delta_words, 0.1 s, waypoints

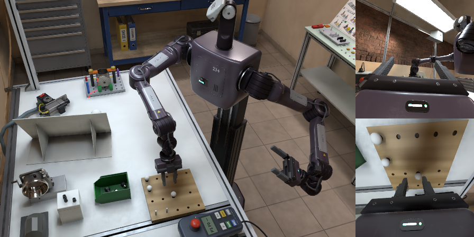R 1 1182 940, 7 97 -23, 95 0 30, 39. L 412 964 887, -81 -57 15, 19 0 98, 110. Base. Camera 1282, 2 65 76, 100 -3 0

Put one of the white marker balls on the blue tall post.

R right 11 down 2 near 14 tipaway 0 L left 1 tipaway 0 B500500500
